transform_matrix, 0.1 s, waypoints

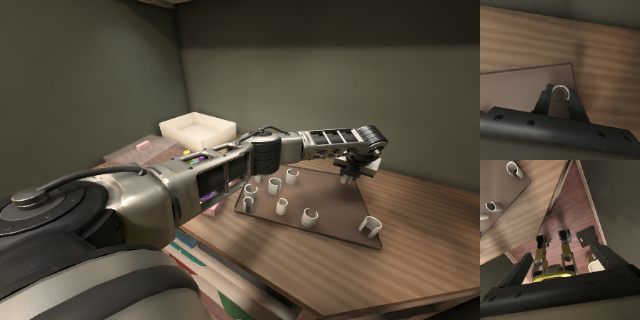R 317 -126 270, 0 0 -100, 0 -100 0, 110. L 696 94 67, 51 5 -86, 10 -99 0, 30. Base. Head 44 34. Camera 104 62 431, 60 58 -56, 70 -72 0
right matrix: 1.000 0.000 -0.001 0.317 0.000 -1.000 0.000 -0.126 -0.001 0.000 -1.000 0.270; gripper: 0.110
left matrix: 0.853 0.101 0.512 0.696 0.087 -0.995 0.051 0.094 0.514 0.001 -0.858 0.067; gripper: 0.030
base: 0.000 0.000 0.000
head: 0.771 0.591

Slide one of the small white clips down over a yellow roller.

right matrix: 1.000 0.000 -0.001 0.317 0.000 -1.000 0.000 -0.125 -0.001 0.000 -1.000 0.270
left matrix: 0.853 0.102 0.512 0.682 0.088 -0.995 0.052 0.108 0.514 0.001 -0.858 0.137; gripper: 0.026
head: 0.762 0.595
